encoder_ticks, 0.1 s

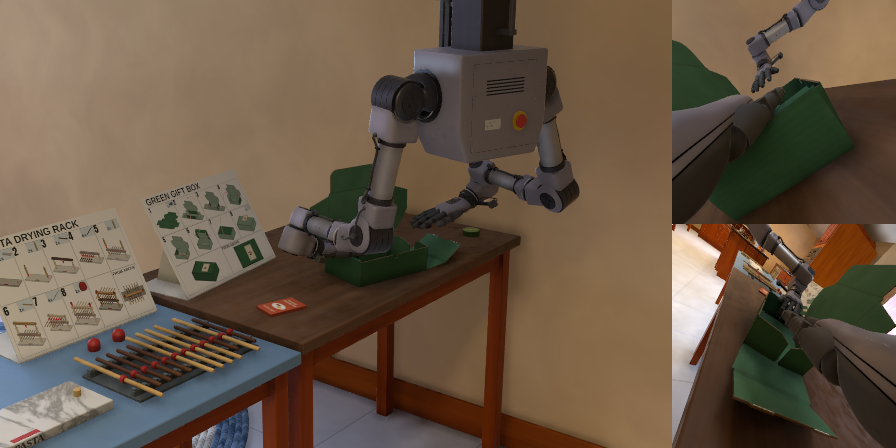R joints -3 24 100 79 -84 -79, 376 -226 863, 4 33 -94, 12 94 33, 30, tips 56 104 74, 30 143 97, 5 154 102, -20 145 98, -44 122 85. L joints 4 6 86 71 -90 -91, 385 108 820, 0 -47 -88, -1 88 -47, 0, tips 54 -105 75, 20 -39 110, 5 -50 118, -14 -87 125, -29 -50 105. Torso joints 551. Base. Camera -1662 1582 1707, 79 -55 -28, -57 -82 0
2009,2325,3191,2951,1094,1154,30,56,104,74,30,143,97,5,154,102,-20,145,98,-44,122,85,2089,2117,3021,2858,1025,1017,0,54,-105,75,20,-39,110,5,-50,118,-14,-87,125,-29,-50,105,551,0,0,2048

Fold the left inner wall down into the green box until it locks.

1993,2354,3182,2938,1126,1155,30,57,104,74,30,143,97,5,154,102,-20,145,98,-44,122,86,2088,2113,3013,2852,1032,1008,0,52,-105,75,20,-37,107,5,-50,118,-14,-87,125,-29,-50,105,551,0,0,2048
